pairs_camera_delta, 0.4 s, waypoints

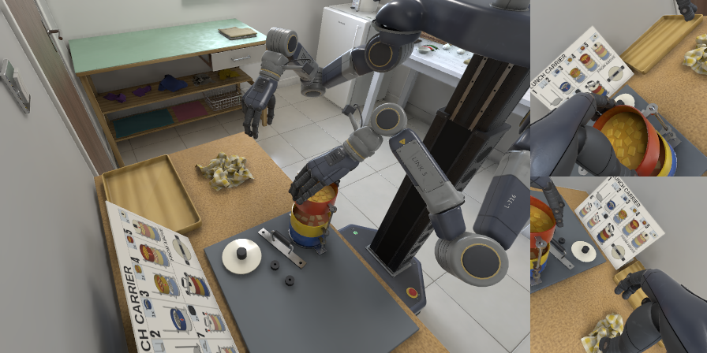R -10 -147 821, -2 73 69, -57 56 -60, 68, tips 15 6 124, 24 88 126, 6 89 125, -10 40 66, -22 39 60. L 127 31 708, -9 68 73, 95 -15 26, 96, tips 17 14 122, 24 -107 123, 2 -104 128, -15 -99 123, -33 -115 95. Base. Camera 707, 2 -72 -69

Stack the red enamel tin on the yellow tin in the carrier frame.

R: position x=+0 y=+0 z=+0 thumb thumb_x=+0 thumb_y=+0 thumb_z=+0 index index_x=+0 index_y=+0 index_z=+0 middle middle_x=+0 middle_y=+0 middle_z=+0 ring ring_x=+0 ring_y=-1 ring_z=+0 little little_x=+0 little_y=+0 little_z=+1 | L: position x=+0 y=+20 z=+19 rotation rx=+0.1 ry=-0.1 rz=+0.1 grip=-7 thumb thumb_x=-5 thumb_y=-21 thumb_z=+3 index index_x=-2 index_y=+11 index_z=+3 middle middle_x=+1 middle_y=+16 middle_z=+1 ring ring_x=+3 ring_y=+14 ring_z=+1 little little_x=+0 little_y=+1 little_z=+1
